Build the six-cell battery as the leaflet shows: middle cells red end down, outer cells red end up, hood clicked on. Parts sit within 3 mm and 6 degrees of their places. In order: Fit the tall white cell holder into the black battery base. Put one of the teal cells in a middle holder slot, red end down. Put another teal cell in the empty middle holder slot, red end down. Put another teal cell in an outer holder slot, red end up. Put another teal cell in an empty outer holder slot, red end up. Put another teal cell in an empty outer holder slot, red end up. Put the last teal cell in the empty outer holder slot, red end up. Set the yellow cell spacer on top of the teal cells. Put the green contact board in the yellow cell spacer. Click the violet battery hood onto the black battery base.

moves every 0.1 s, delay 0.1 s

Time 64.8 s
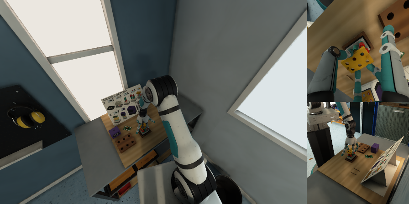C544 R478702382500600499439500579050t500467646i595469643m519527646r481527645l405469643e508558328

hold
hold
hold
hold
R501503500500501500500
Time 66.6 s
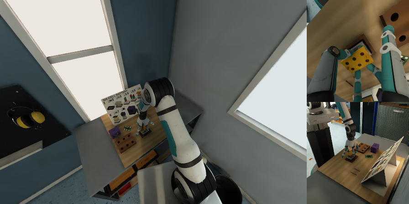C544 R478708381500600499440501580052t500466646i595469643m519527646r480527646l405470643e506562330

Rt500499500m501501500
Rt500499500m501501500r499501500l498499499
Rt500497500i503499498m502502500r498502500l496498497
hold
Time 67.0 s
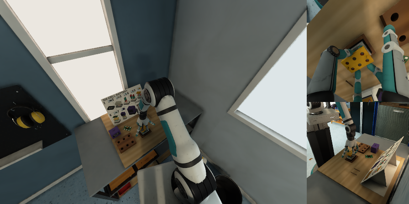C544 R478708381500600499440501580055t500464646i596469643m520529646r479529646l405469643e506562330

R501497499i508497494m502502500r498502500l491497494
R501492499i509497493l489497492
R501484499500501500500t500501500i514495488m500499500r500500501l486495488
R500470499500504500500t500505500m497496500r503496500
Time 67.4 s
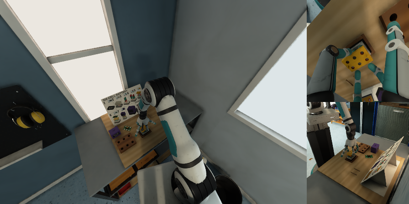C544 R478706381500600499440501580059t500462646i603467637m522530646r478530646l396467637e507561329

R499458500500508500500t500508500m495493500r505493500
R493453501500513500500t500511500m494491500r507491500
R485456503500517500500t500501500m499499500r501499500l499500499
R471468506500518500500t500505498i498501502m498497499r503496499l501501502
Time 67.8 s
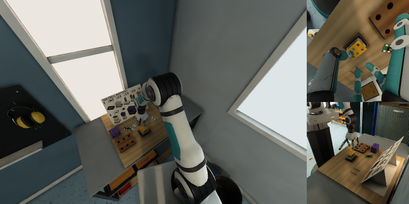C544 R475688381500600499453501588042t500471646i612463629m517523646r483524646l388463629e510552322

R460483508500518500500t500502500i501500500m499499500r501499500l499500500
R455500509500518500500m498497501r502497501
R455511509500518500500t500502501r502498501
R457520509500518500500t500501499i499500501m499499499r501498499
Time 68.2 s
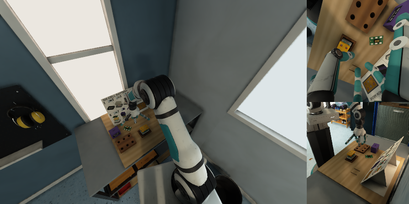C544 R455685385501600499482501598037t500474646i613463629m516522647r484522647l387463629e501557322

R460525508501518501500t500506498i497501503m497496498r504495498l503501502
R465532506501518501500t500501500i499500500m499499500r501499500l501500500
R471537505501518501500t500502499i499500500m498497499r502497499l501500500
R480541504500518501500t500504498i497501502m497496498r503496498l501500501
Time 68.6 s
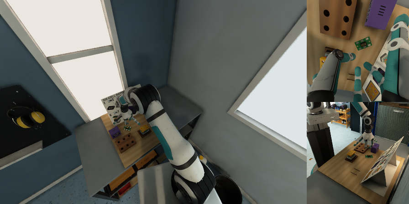C544 R439698388501600499510501599031t500477645i610464632m514520646r486519646l392465633e490572328

R489541502501516501500t500498501i504499496m500501500r499501500l498499498
R496532500501512501500i507498494m501502501
R499520500501507501500m502503502l496499497
R501508500501503501500t500499501i504499496r499502501
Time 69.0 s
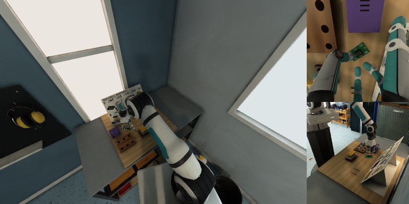C544 R436713389500600499529501596033t500475646i612464630m514520646r486519646l392465633e486583331

R501502499l496499496
Rl497499497
R501499499500500500500
hold
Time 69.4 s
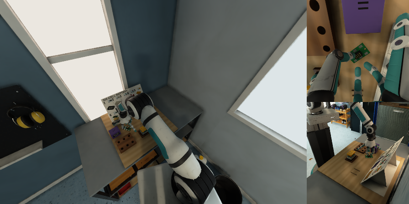C544 R436714389500600500529500596034t500475647i613464629m515520646r486520646l388463629e486583331

hold
R502503499
R502508499
R501514499
R501517499t500502500m499499500r500499500
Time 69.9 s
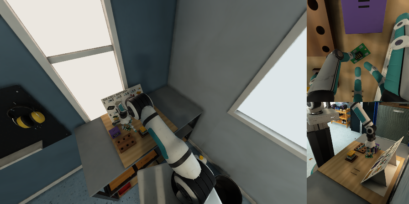C544 R436715389500600500529500596034t500475647i613464629m515520646r486520646l388463629e486584331

R501515499t500505500m497496500r502496500
R501510499t500508500m495493500r505493500
R501503500t500505500m497496500r506492500
Rt500505500m497496500r503496500
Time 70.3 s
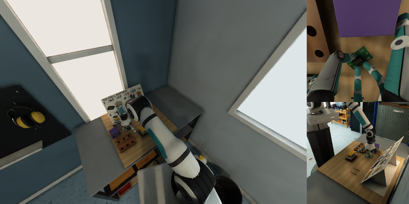C544 R436722389500600500529500596023t500481647i613464629m512516647r488516647l388463629e485589333

Rt500501500m500499500r500499500
R501499499t500504497i498500502m498497498r501498498l501500501
Rt500507496i495501504m497495497r503495497l506502505
Rt500509495i494502505m496494496r504494496
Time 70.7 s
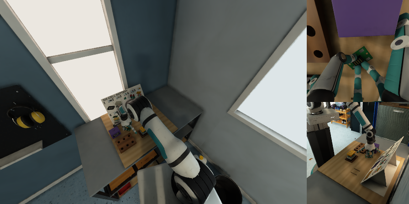C544 R436722389500600500529500596019t500483646i612464629m510514646r490514647l388463630e485589333

R501498499t500508496i494502505l506502505
R501492499i494502505r504494496l506502505
R501483499i494502505l506502505
R502469499500495500500i494502504l506502504
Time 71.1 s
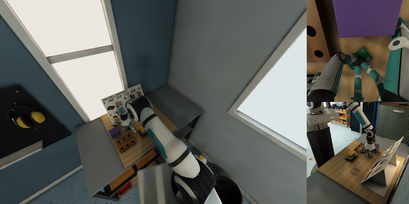C544 R436720389500600500529500596017t500484646i605466636m509513646r491514646l395466636e485587332

R504457499500490500500i494502504r503494497l506502504
R507450499500486500500i494502504l506502504
R512449497499484500500i493502504l507502504
R520451496499483500500i493502504l506502504
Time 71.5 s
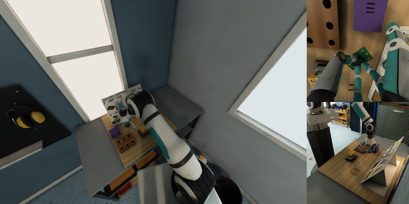C544 R438702389500600500513500599017t500484646i598468640m509513646r491514646l402468641e490572328

R528456495500483500500i494502504
R536464493500483500500i494502503l504501502
R543473490499483499500m498495498l501501500
R549484489499484499500i499501500
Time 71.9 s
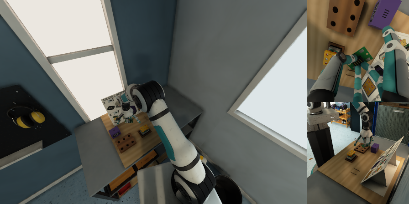C544 R451685386499600500487500599017t500484646i591470645m509513646r491514646l408470644e501557322

R551494489500484500500i499500500l501501500
R549507489500483500500r502494497l503501501
R544519490500483499500
R532531493500484499500
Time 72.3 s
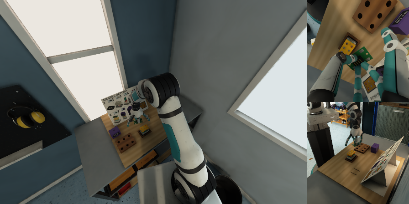C544 R471685382499600500462500593017t500484646i589471645m509514646r491514646l410471645e510551320

R520537495500485500500
R510531497500489500500
R504519498500494500500
R502508499500497500500
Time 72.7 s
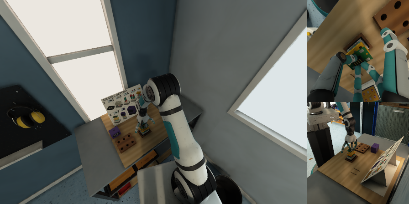C544 R479698380500600499446500584017t500484646i589471645m509514646r490513646l411471645e509555325

hold
hold
hold
hold
R501503499501498501500
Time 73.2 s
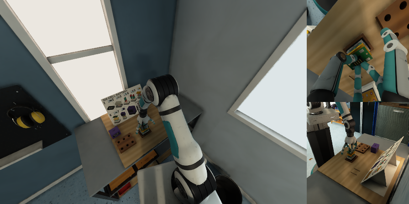C544 R479700380500600499444500583017t500484646i589471645m509514646r490513646l411471645e509556326

R501507500502496503500
R501510500
R501509499500499501500
R501505499
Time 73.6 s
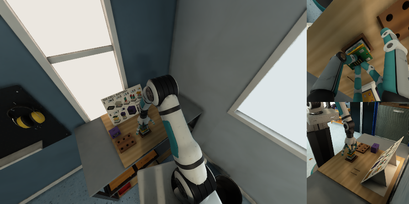C544 R479704381497600501441498581017t500484646i589471645m509514646r490513646l411471645e508558328

hold
hold
R501498499t500506498m499496498r502495498
Rt500502499m500498499r501498499
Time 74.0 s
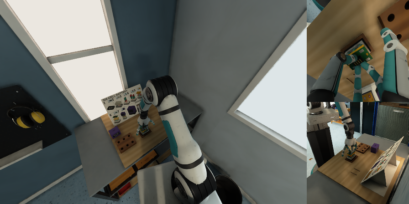C544 R479705381497600500440498580017t500484646i589471645m509514646r490513646l411471645e508558328

Rt500500499m500501500r500501500
Rt500499499
Rm501501500r499501500
Rt500499500m501501500
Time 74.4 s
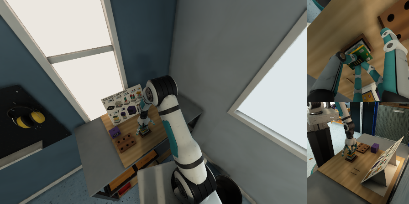C544 R479704380497600500441498580019t500482646i589471645m510515646r490515646l411471645e508558328

Rt500498500m502502500r498502500
hold
R501497499i506498497l494498497
R501492500t500499500i513496493m501501500r499501500l488496493
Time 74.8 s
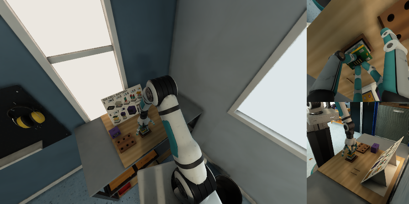C544 R479704380497600500441498580024t500480646i589471645m511516646r489516646l411471645e508558328

R498486499t500497500i513496492m502502500r498502500l487496492
R483484497t500494501i513496492m504505501r496505501l487496492
R466486496500499500500t500491501i511497492m506507501r494507501l490497493
R454492495t500489500i509497493m507509500r493509500l492497494
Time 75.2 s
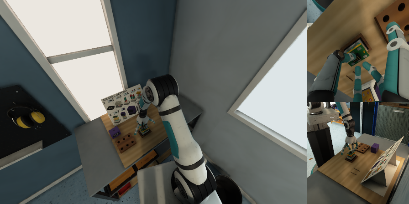C544 R475700380497600501441498580029t500477646i602467638m513518646r487518646l398467638e508556325

R450497495500499499500t500489500i507498494m507509500r493509500l493497494
R449499495500499499500t500489500m507510500r493510500
R449500494t500489500m507510500r493510500
R449500494500499500500t500488500m507510500r493510500
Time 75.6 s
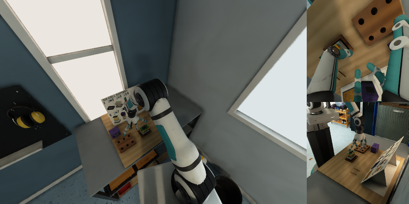C544 R451698378499600500439499579058t500462647i612464630m522530647r478530647l389464630e495562322

R448500494500498500500m506508500l499500499
R448500494
R449501494500499501500m502502500
R452503495500499500500r499501500
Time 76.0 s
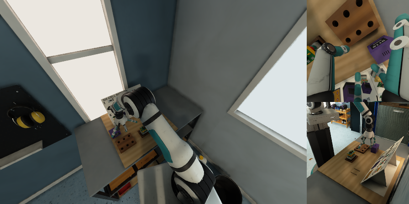C544 R428698375500600500438500578079t500452646i612464630m528539647r472538647l388463629e484571321

R457504495500499500500
R470506496
R484506497500499501500
R495504499
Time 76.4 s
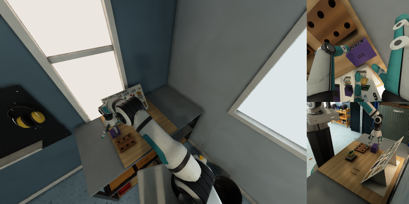C544 R412701373500600500437500577080t500452646i612464630m528539647r472538647l387463629e477581320

hold
hold
R501498499
hold
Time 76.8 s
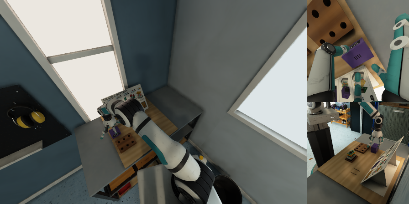C544 R411702373500600500436500577080t500452646i612464630m528539647r472539647l387463629e477581320

hold
hold
R501504499
R501509499
R501514499
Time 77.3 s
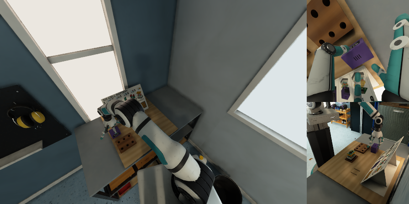C544 R411704373500600500436500577080t500452646i612464630m528539647r472539647l387463629e476583321

R501516500t500501500m499499500r501498500
R502514499t500505500m497496500r503496500
R502509499t500508500m495493500r505493500
Rt500511500m493491500r507491500
